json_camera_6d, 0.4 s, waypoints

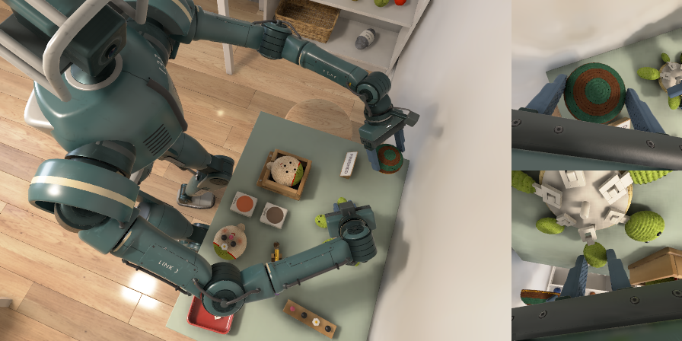R 237 98 927, 8 -27 96, -96 23 15, 28. L 356 -38 925, 37 75 54, -80 55 -22, 82. Base. Camera 946, 0 -38 -93
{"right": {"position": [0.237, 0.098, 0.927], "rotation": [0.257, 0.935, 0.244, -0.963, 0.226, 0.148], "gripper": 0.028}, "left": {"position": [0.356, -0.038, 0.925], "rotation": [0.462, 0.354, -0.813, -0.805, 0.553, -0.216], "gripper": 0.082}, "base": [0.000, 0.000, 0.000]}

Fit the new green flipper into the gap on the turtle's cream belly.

{"right": {"position": [0.233, 0.094, 0.934], "rotation": [0.249, 0.935, 0.254, -0.964, 0.214, 0.157], "gripper": 0.022}, "left": {"position": [0.357, -0.038, 0.925], "rotation": [0.462, 0.354, -0.813, -0.804, 0.553, -0.216], "gripper": 0.073}, "base": [0.000, 0.000, 0.000]}
